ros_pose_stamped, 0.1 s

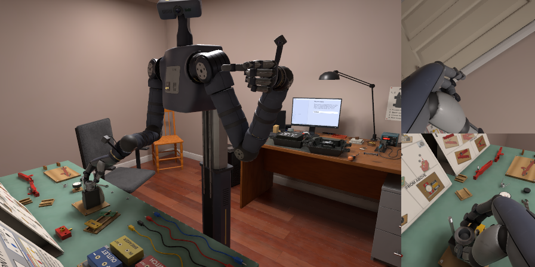R 488 -58 960, 54 25 -80, 42 -91 0, 27, tips 16 24 124, 24 66 126, 7 67 125, -10 43 56, -22 42 51. L 236 534 1397, 95 -29 8, -29 -96 -1, 72, tips 15 12 123, 15 -105 124, 6 -44 75, -10 -40 67, -22 -38 63. Base. Camera 637 977 1383, -54 -81 -23, -83 56 -2
right_pose: {position: {x: 0.4882, y: -0.0583, z: 0.9599}, orientation: {x: -0.926, y: -0.207, z: -0.308, w: 0.067}}
right_gripper: {position: 0.0270}
right_thumb: {thumb_x: 0.0160, thumb_y: 0.0243, thumb_z: 0.1244}
right_index: {index_x: 0.0241, index_y: 0.0660, index_z: 0.1256}
right_middle: {middle_x: 0.0065, middle_y: 0.0667, middle_z: 0.1253}
right_ring: {ring_x: -0.0100, ring_y: 0.0432, ring_z: 0.0558}
right_little: {little_x: -0.0220, little_y: 0.0419, little_z: 0.0508}
left_pose: {position: {x: 0.2360, y: 0.5344, z: 1.3971}, orientation: {x: 0.669, y: -0.103, z: 0.729, w: 0.102}}
left_gripper: {position: 0.0718}
left_thumb: {thumb_x: 0.0151, thumb_y: 0.0122, thumb_z: 0.1230}
left_index: {index_x: 0.0154, index_y: -0.1054, index_z: 0.1238}
left_middle: {middle_x: 0.0063, middle_y: -0.0437, middle_z: 0.0752}
left_ring: {ring_x: -0.0098, ring_y: -0.0401, ring_z: 0.0671}
left_little: {little_x: -0.0215, little_y: -0.0383, little_z: 0.0628}
base: {forward: 0.0000, left: 0.0000, turn_left: 0.000}

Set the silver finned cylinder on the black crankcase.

right_pose: {position: {x: 0.4880, y: -0.0584, z: 0.9601}, orientation: {x: -0.926, y: -0.207, z: -0.308, w: 0.067}}
right_gripper: {position: 0.0120}
right_thumb: {thumb_x: 0.0160, thumb_y: 0.0323, thumb_z: 0.1224}
right_index: {index_x: 0.0231, index_y: 0.0630, index_z: 0.1246}
right_middle: {middle_x: 0.0066, middle_y: 0.0627, middle_z: 0.1233}
right_ring: {ring_x: -0.0101, ring_y: 0.0434, ring_z: 0.0557}
right_little: {little_x: -0.0214, little_y: 0.0415, little_z: 0.0511}
left_pose: {position: {x: 0.2370, y: 0.5324, z: 1.3978}, orientation: {x: 0.671, y: -0.108, z: 0.725, w: 0.109}}
left_gripper: {position: 0.0637}
left_thumb: {thumb_x: 0.0151, thumb_y: 0.0042, thumb_z: 0.1240}
left_index: {index_x: 0.0154, index_y: -0.0974, index_z: 0.1248}
left_middle: {middle_x: 0.0062, middle_y: -0.0439, middle_z: 0.0740}
left_ring: {ring_x: -0.0097, ring_y: -0.0401, ring_z: 0.0664}
left_little: {little_x: -0.0214, little_y: -0.0391, little_z: 0.0600}
